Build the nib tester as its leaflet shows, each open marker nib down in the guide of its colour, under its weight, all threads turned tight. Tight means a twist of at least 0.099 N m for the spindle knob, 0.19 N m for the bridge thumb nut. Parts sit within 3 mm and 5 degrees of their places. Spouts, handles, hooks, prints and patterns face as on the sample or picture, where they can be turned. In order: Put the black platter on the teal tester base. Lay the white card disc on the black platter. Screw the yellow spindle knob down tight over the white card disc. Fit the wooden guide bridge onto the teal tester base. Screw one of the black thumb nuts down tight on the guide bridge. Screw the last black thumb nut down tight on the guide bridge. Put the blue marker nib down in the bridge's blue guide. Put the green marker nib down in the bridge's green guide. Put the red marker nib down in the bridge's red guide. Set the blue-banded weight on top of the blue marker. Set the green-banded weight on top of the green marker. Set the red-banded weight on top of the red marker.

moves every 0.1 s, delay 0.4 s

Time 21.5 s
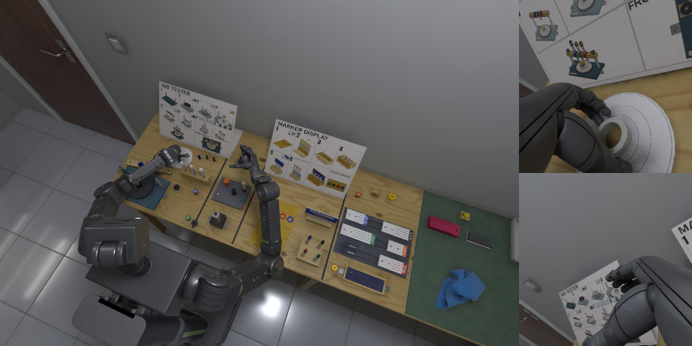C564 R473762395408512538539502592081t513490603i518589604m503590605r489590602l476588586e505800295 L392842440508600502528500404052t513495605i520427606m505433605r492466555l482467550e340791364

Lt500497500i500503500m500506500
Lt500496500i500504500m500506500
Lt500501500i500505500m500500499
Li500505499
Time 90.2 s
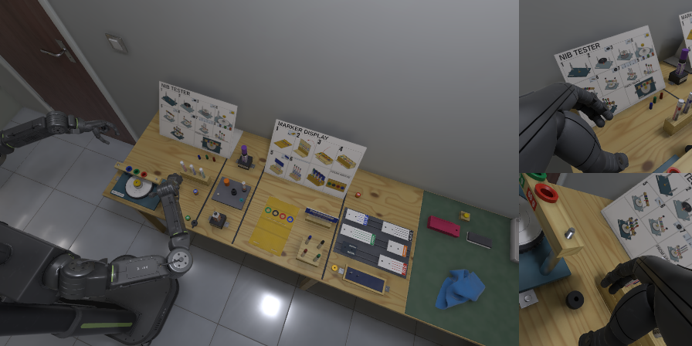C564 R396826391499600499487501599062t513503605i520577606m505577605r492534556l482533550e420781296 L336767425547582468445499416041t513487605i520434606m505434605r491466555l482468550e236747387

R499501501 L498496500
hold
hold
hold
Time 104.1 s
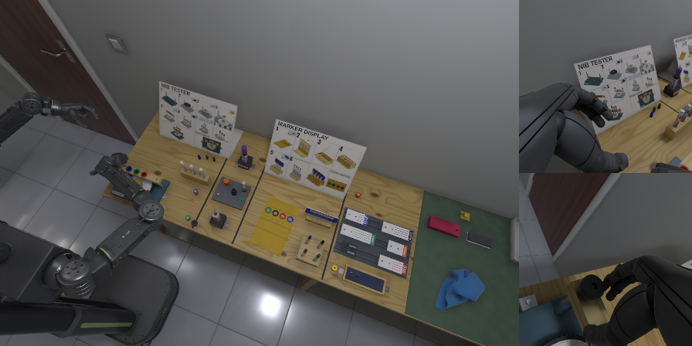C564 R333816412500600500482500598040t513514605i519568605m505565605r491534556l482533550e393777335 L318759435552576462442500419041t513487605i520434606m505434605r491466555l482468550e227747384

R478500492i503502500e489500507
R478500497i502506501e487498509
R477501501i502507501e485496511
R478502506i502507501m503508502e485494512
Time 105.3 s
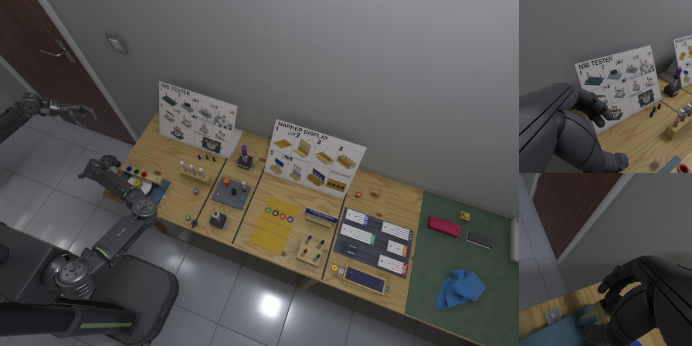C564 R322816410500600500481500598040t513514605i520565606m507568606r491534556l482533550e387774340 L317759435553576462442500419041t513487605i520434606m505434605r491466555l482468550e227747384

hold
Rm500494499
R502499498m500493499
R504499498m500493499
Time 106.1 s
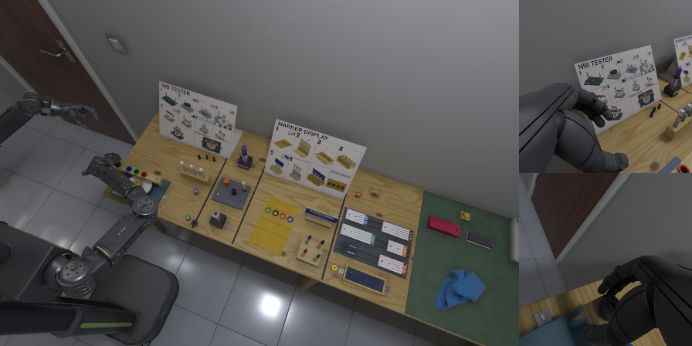C564 R324816412500600500481500598040t513514605i520565605m506569606r491534556l482533550e387774340 L318759435552576462442500419041t513487605i520434606m505434605r491466555l482468550e227747384

R509500499m499490498
R509500498i500498500m500490498
R508499498i499496500
R508499497
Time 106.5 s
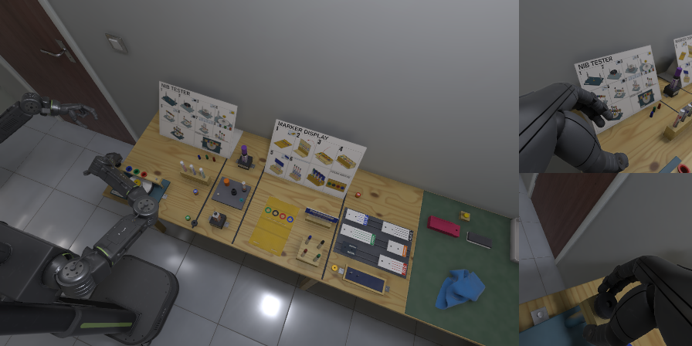C564 R326817413500600500481500598041t513514605i520566606m505568606r491534556l482533550e388774339 L318759435552576462442500419041t513487605i520434606m505434605r491466555l482468550e227747384

R508499497i499494499m500494498
R508499496i500492499m500496499
R508500496i500491499m500501500
R507500495i500490499m500506501
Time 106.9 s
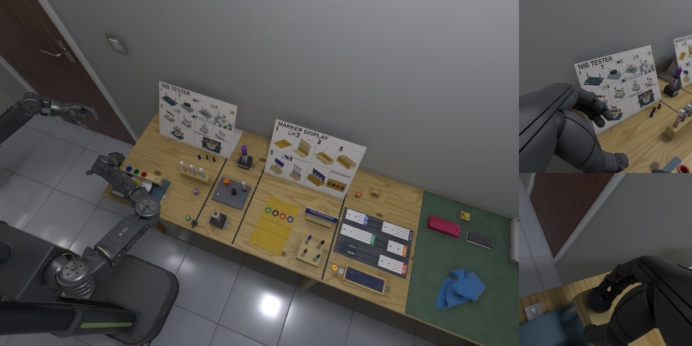C564 R328817413500600500481500598039t513514605i520569606m505562605r491534556l482533550e390773339 L318759435552576462442500419041t513487605i520434606m505434605r491466555l482468550e227747384

R507499494i500489499
R505499492m500505501
R504499491i499488499
R502499490i499488499
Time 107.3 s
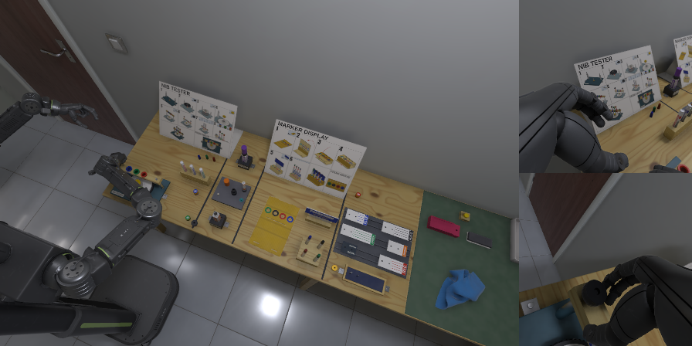C564 R331817413500600500482500598037t513514605i520569605m505559604r491534556l482533550e392774338 L318759435552576462442500419041t513487605i520434606m505434605r491466555l482468550e227747384

R500499490i500487498
R498499490i500488498
R495499490i500487498
R493499490
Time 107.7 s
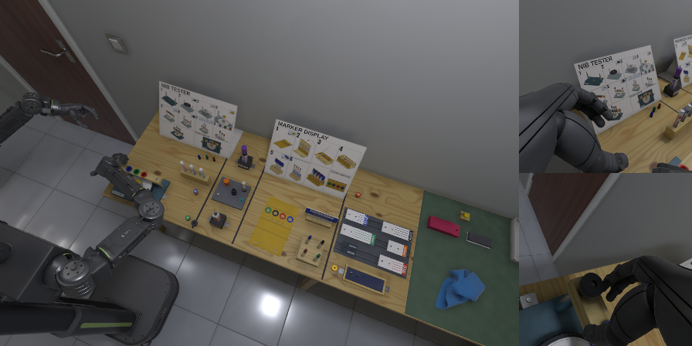C564 R333817411500600500482500598039t513514605i519567605m505564605r491534556l482533550e394774336 L318759435552576462442500419041t513487605i520434606m505434605r491466555l482468550e227747384

R492499491500499500500
R490499491i502490498
R489499491i503489498
R499498498500500500500
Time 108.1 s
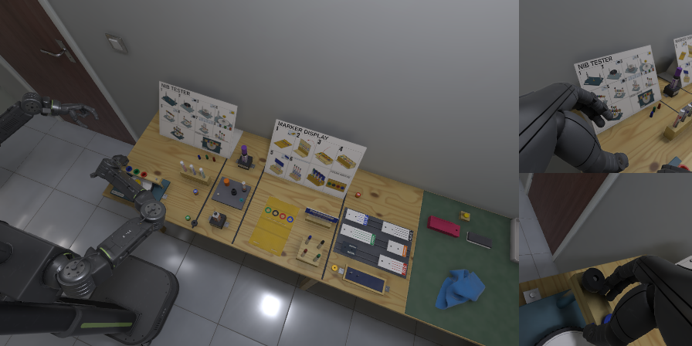C564 R333817409500600500482500598038t513514605i518564605m505565605r491534556l482533550e394774336 L318759435552576462442500419041t513487605i520434606m505434605r491466555l482468550e227747384

Ri505491499
Ri503501501
Ri502504502
Ri503508502
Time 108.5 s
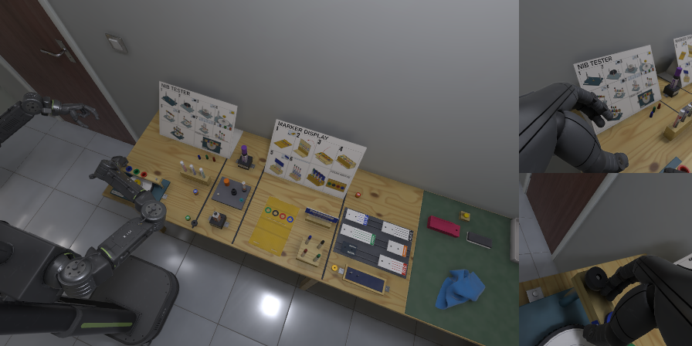C564 R332817408500600501483500599035t513514605i517558604m505565605r491534556l482533550e394775336 L319759435552577462442500419041t513487605i520434606m505434605r491466555l482468550e227747384

Ri503511503
Rt499501500i502512502m500499500
R503500499i501514502
R507498499i501516502
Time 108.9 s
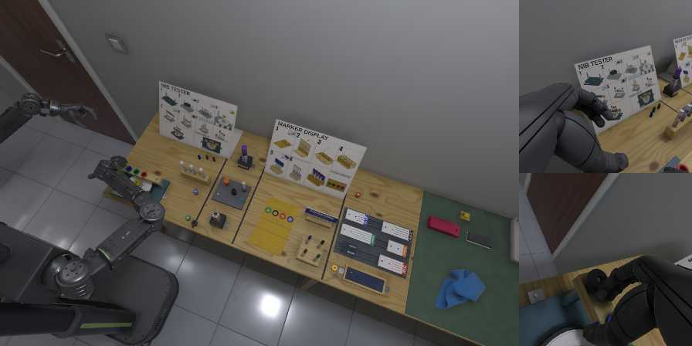C564 R332816408500600501483499599031t513514605i520551603m505565605r491534556l482533550e394774336 L318759435552576462442500419041t513487605i520434606m505434605r491466555l482468550e227747384

R506493500500497500500t500501500i501517502
R502489502500494500500i501515501
R497489504500488500500i500511500
R493491506500483500500i500508500
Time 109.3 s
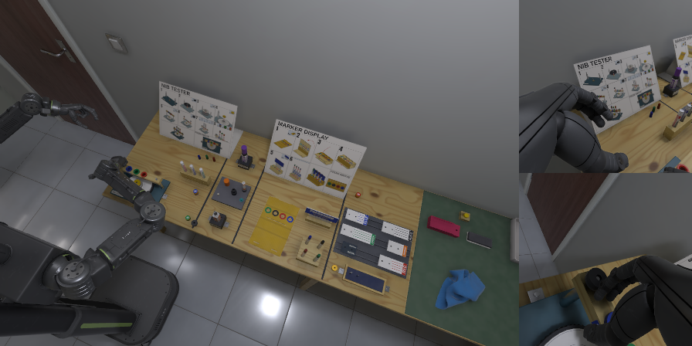C564 R333816408500600501483499599032t512515605i521555604m505564605r491534556l482533550e395774335 L318759435552576463442500419041t513487605i520434606m505434605r491466555l482468550e227747384

R490495507501479500500
R489497509501477500500i500499500
R490498509501477500500i499493500
R491498509500477500500i499492500
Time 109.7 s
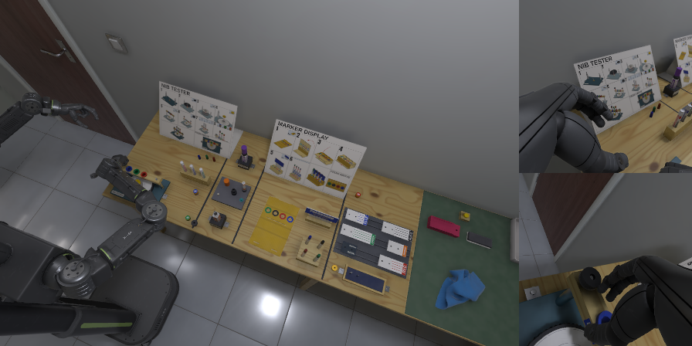C564 R334814409500600500475500597037t512516605i520566605m505564605r491534556l482533550e396772336 L318759435552576462442500419041t513487605i520434606m505434605r491466555l482468550e227747384

R491499508500478500500
R492500507500479500500i500497500
R494502505500483500500
R496505504500488500500
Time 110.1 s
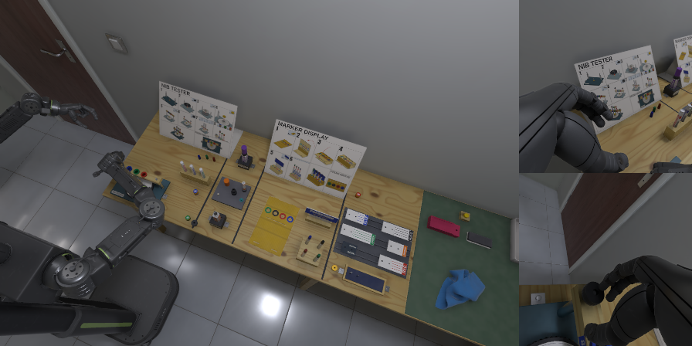C564 R330813412501600501451499587037t512516605i520567606m505564605r491534556l482533550e394770338 L318759435552576462442500419041t513487605i520434606m505434605r491466555l482468550e227747384

R498509502500493500500
R499511500
R500509499501504500500e499502500
R500505498501510500500
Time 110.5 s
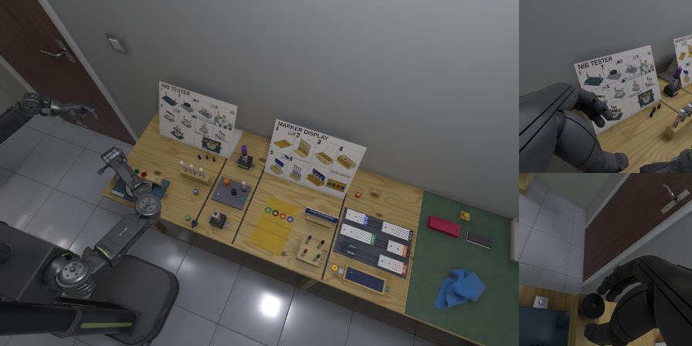C564 R327813415501600500432500573035t512516605i520563606m505564605r491534556l482533550e390770340 L318759435552576462442500419041t513487605i520434606m505434605r491466555l482468550e227747384

R500501498501515500500
R501499498500516500500
R501498499500512501500
R501499499500507501500
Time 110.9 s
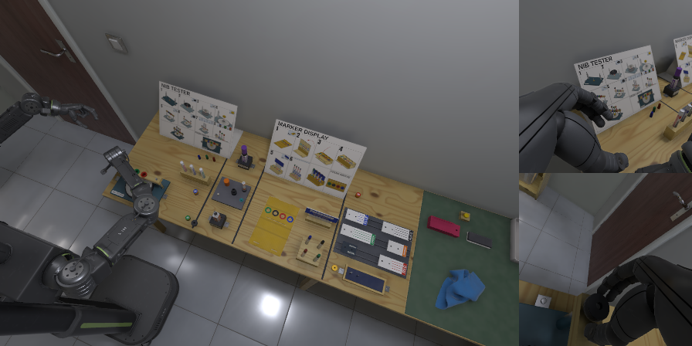C564 R327817416501600501431500572035t512516605i520563606m505564605r491534556l482533550e389770340 L318759435552576462442500419041t513487605i520434606m505434605r491466555l482468550e227747384

hold
hold
hold
Rt500502500i500497500m500498500
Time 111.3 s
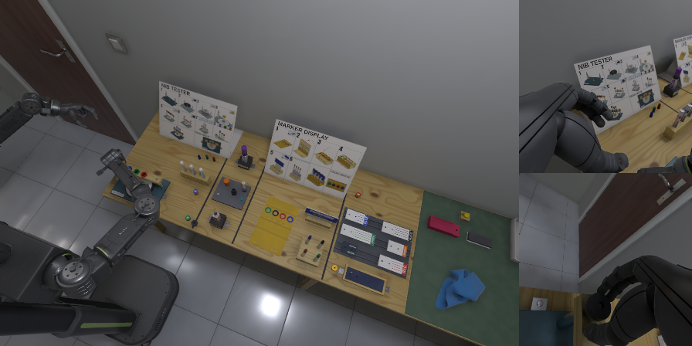C564 R327817416500600501443500582035t512516605i520563606m505564605r491534556l482533550e390771340 L318759435552576462442500419041t513487605i520434606m505434605r491466555l482468550e227747384

Rt500505500i500494500m500496500
Ri500494500m500496500
Rt500505500i500494500m500496500
Rt500504500i500499499m500496500
Rt500505500m500496500
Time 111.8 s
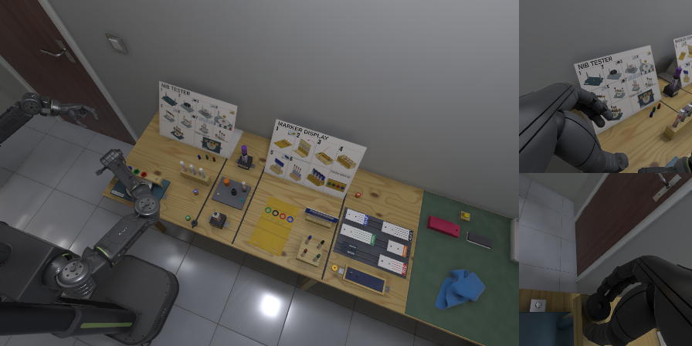C564 R327817416500600501444499583032t513517605i520561606m505562605r491534556l482533550e390771340 L318759435552576462442500419041t513487605i520434606m505434605r491466555l482468550e227747384

Rt500500499m500496500
Rt500501500m501500500
Rt501513497i499492499m500495498r500500499l500500499
Rt503527490i498486496m500489495r500500497l501500498
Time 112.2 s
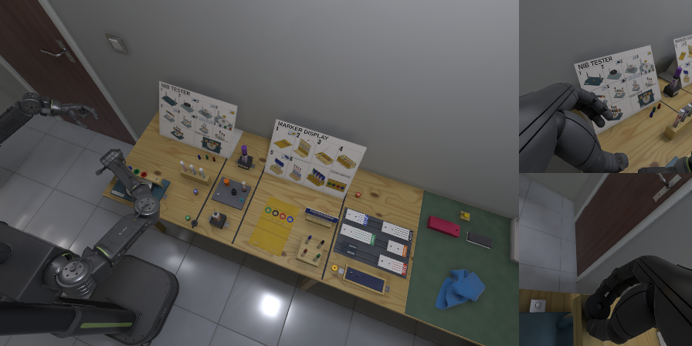C564 R327817416500600501444499583025t512521605i520559605m505557605r491534556l482533550e390771340 L318759435552576462442500419041t513487605i520434606m505434605r491466555l482468550e227747384

Rt504536483i498481494m499483492
R500499498500501500500l501501498
R500499498500502500500t505534484i497480494r500500498l501500498
R499499498500505500500m500486494r500500498
R499499499500508500500r500500498l500500498
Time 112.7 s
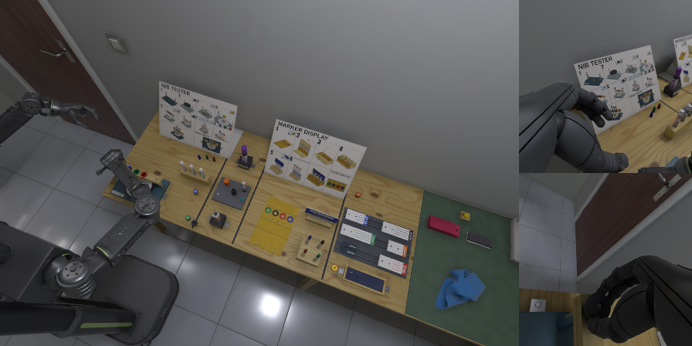C564 R327817416500600501444500583021t512524604i520558605m505555604r492534553l482533549e390771340 L318759435552576462442500419041t513487605i520434606m505434605r491466555l482468550e227747384

R500499499500511500500
R500499498500514500500i498481493r500500498l500500498
R500499498500516500500
R500499499501517500500
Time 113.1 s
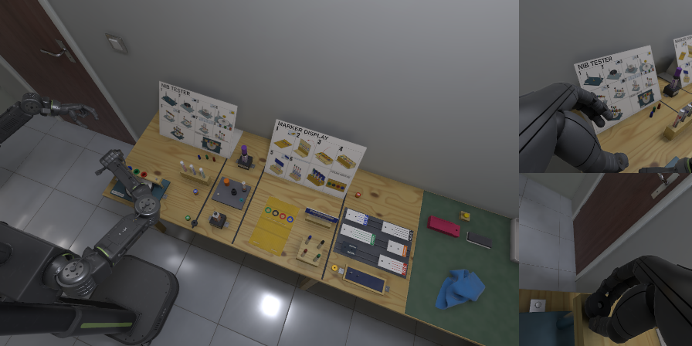C564 R327817416500600501448500586020t511524604i520558606m505555604r492534551l483533547e390771340 L318759435552576462442500419041t513487605i520434606m505434605r491466555l482468550e227747384

R500499499501518500500t510534483m499484493r500501498l500501499
R500499499500518500500
R501499499500518500500
R501499499500517500500t513534483r500501499l500501499e492500504
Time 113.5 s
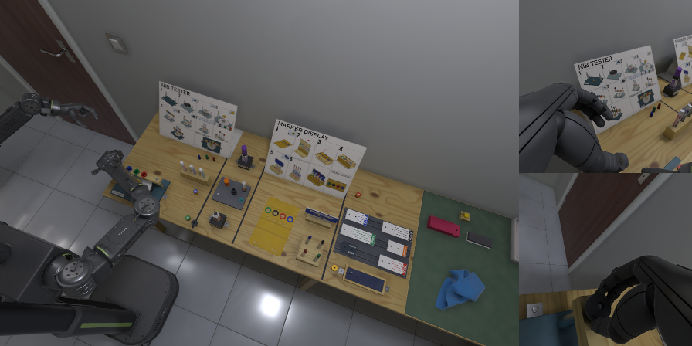C564 R327817416500600500464500593020t508524604i521557605m506555604r492534550l482533545e389772340 L318759435552576462442500419041t513487605i520434606m505434605r491466555l482468550e227747384

R501499499500517500500
R500499499500517500500t515534483
R500499499500518500500e490497505
R500499499500517500500t516535482m497484492r500501499e491491507
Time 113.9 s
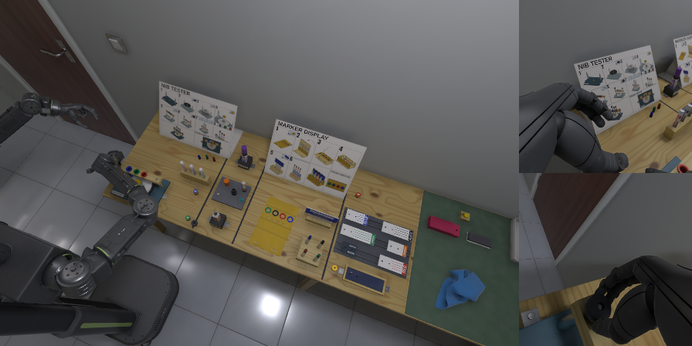C564 R327817416500600501483499599019t507524604i521556605m507555605r492535548l482534544e387773340 L318759435552576462442500419041t513487605i520434606m505434605r491466555l482468550e227747384

R500499499500514500500
R501499499500511499500e495490506
R500499499500500500500t518535482m500485494e499500500
hold
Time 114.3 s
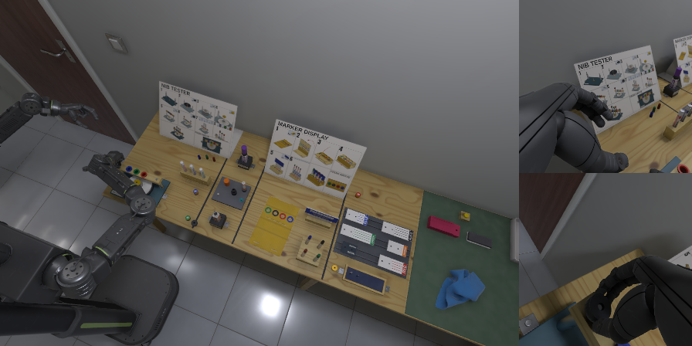C564 R327817415500600501503499600019t507524604i521556605m506555605r492535548l482535543e384773342 L318759435552576462442500419041t513487605i520434606m505434605r491466555l482468550e227747384

hold
hold
Rt518535481i496481493m500486493
hold
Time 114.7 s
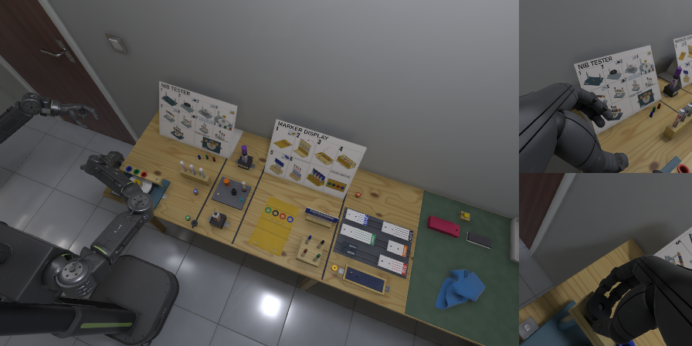C564 R327817415500600500507500600019t507524604i522556605m504554604r492536547l482535543e384771342 L318759435552576462442500419041t513487605i520434606m505434605r491466555l482468550e227747384

R499499499500505500500e496497503
R498499500500512500500e491492507
R497499500500517500500e487488510
R497499500500519500500e486485511
R497499500500517500500e487486509
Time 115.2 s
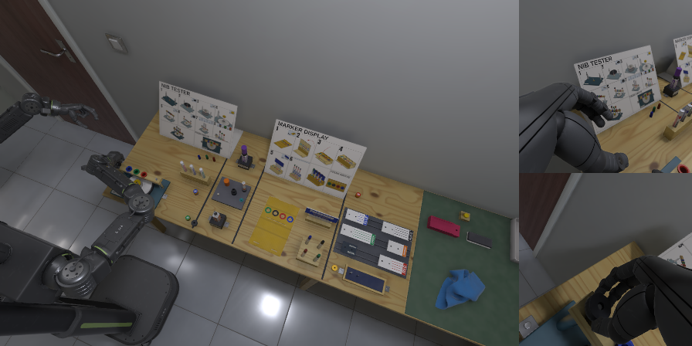C564 R327817415500600500506500600019t508524604i522557605m504554604r492536547l482535543e384771342 L318759435552576462442500419041t513487605i520434606m505434605r491466555l482468550e227747384

R497499500500514500500
R498499500500510500500e491492505
hold
Rt520536481i495481492
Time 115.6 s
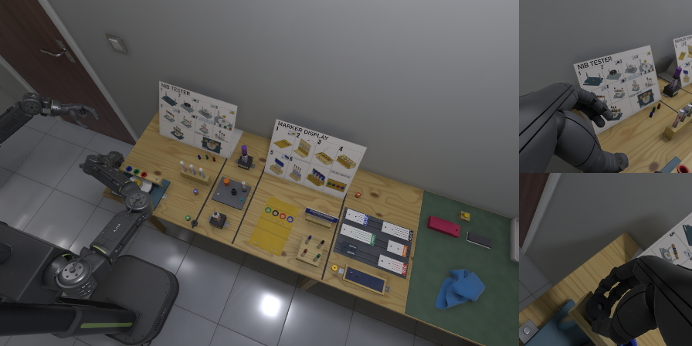C564 R327817415500600500523500597019t507524604i522556605m504554604r492536547l482535543e381767345 L318759435552577462442500419041t513487605i520434606m505434605r491466555l482468550e227747384

hold
hold
hold
R500499499500500500500
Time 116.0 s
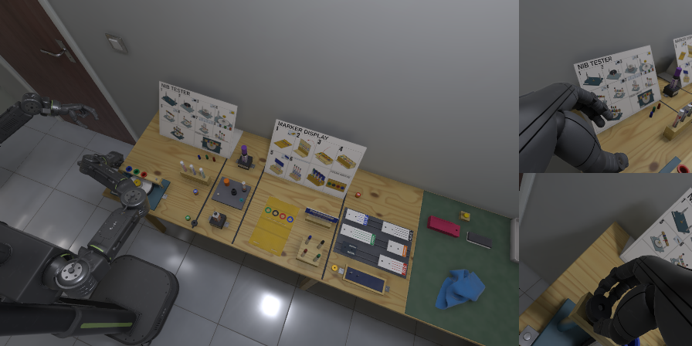C564 R327817415500600501533499595018t506524604i522555605m504554604r492536547l482535543e379765346 L318759435552576462442500419041t513487605i520434606m505434605r491466555l482468550e227747384

hold
hold
hold
Rm500490496
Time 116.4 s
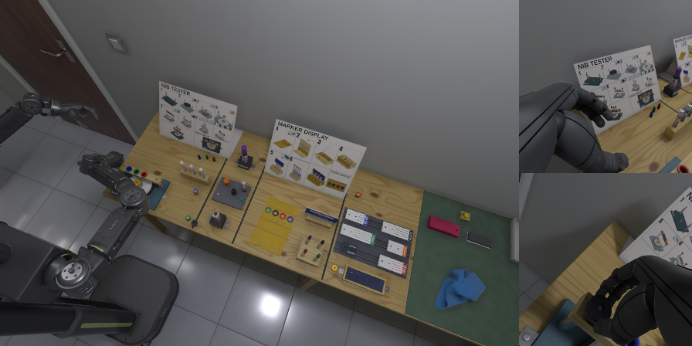C564 R327817416500600501533499594019t505524604i519556605m504554604r492536547l482535543e379765346 L318759435552576462442500419041t513487605i520434606m505434605r491466555l482468550e227747384

Rt516533484i498482493m500491496
R497499500500501500500t509516496i499492498m500496499
R496499500500502500500t500499500i499500500m500501500e495496503
R496499500500503501500t500499500i499501500e494494504
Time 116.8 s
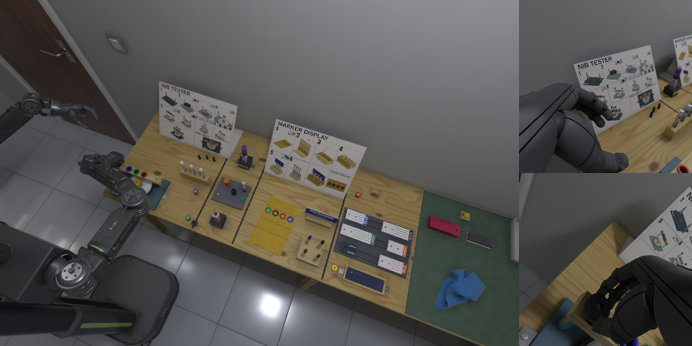C564 R327817415500600501533499594017t507524604i520556605m503551603r492536547l482535543e380765346 L318759435552576462442500419041t513487605i520434606m505434605r491466555l482468550e227747384

Rt501499500i499502500m500502500e496491504
R497499499500502500500t503499500i500502500m500502500
Rt503497500i500504500m500503500
Rt507491500i500508500m501510500r500500503l500500501
R500500498499500500500t509492500i500506500m501511500r500499503l500499504
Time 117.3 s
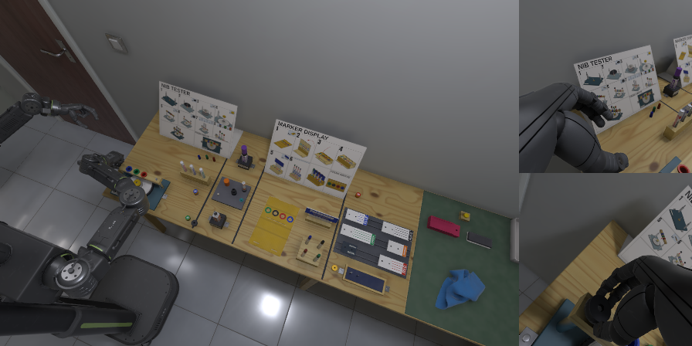C564 R327817416500600501535500594022t504521604i519558605m503554604r492536547l482535543e379763347 L318759435552576462442500419041t513487605i520434606m505434605r491466555l482468550e227747384

R501500498t506495500i500502500m502509501r500498506
Rt503500500m502502501r500499503l500499502
R501498498t500497501i501504500m501503501r499500503l501499503
R501493499t500492500i501510500m500508500r500500502e499494502
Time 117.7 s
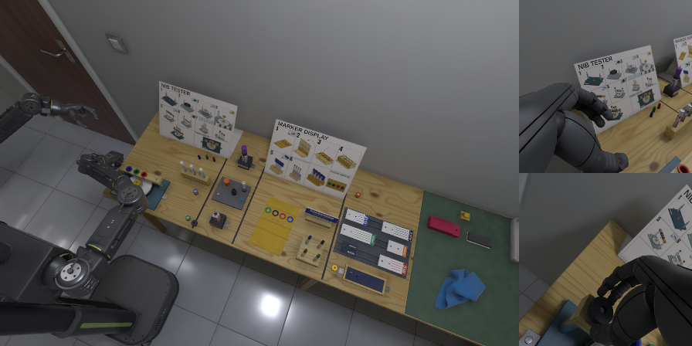C564 R326817416500600501536499593037t510514604i519564605m504562604r492536549l482534544e378763348 L318759435553576462442500419041t513487605i520434606m505434605r491466555l482468550e227747384

R501485498t500488500i500513500m500511500e502484503
R504474496t500491500i500509500m500509500r500500502l500500502e508470503
R512468491r500500501e516460501
R528474480e529454495
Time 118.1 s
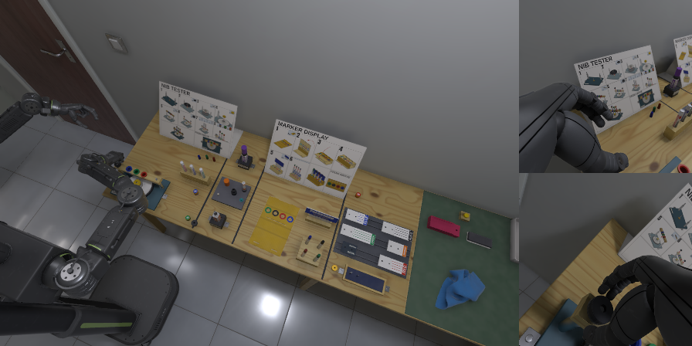C564 R326817416500600500536500593045t513510604i520568605m505568605r491535553l482533548e378762348 L318759435552576462442500419041t513487605i520434606m505434605r491466555l482468550e227747384

R543484470500500500500r500499501e542452486 Le502500501
R555493462e548452478
R560498459e548455472
R561500457e549467466
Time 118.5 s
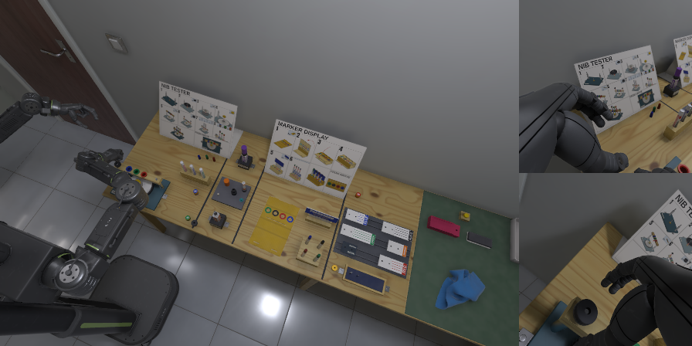C564 R329808413500600500536500593063t512501604i520577605m505577605r492534555l482533550e383751348 L318759435553576462442500419041t513487605i520434606m505434605r491466555l482468550e227746384

R561502457e551481460
R560504457e550492456
R560507458e550503451
R560510458
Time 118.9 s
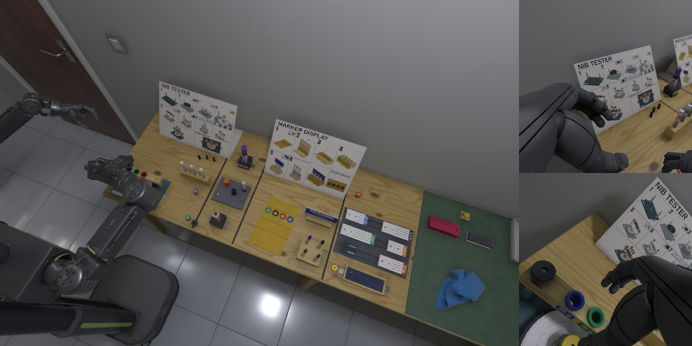C564 R348806401500600501536499593063t512501604i520577605m505577605r492533556l482533550e399736339 L318759435552576462442500419041t513487605i520434606m505434605r491466555l482468550e227746384

R559514458
R558517459
R557519460
R555521461
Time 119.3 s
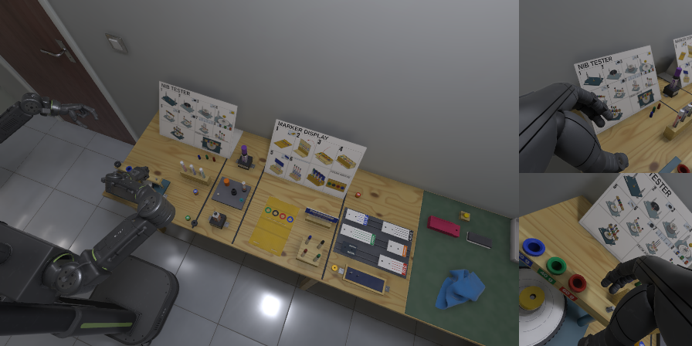C564 R368808387500600501536499593063t512501604i520577605m505577605r492533556l482533550e416735323 L318759435552576462442500419041t513487605i520434606m505434605r491466555l482468550e227746384

R555523461
R554525461e517520436 Le502499501
R554526462e511521436
R553527462
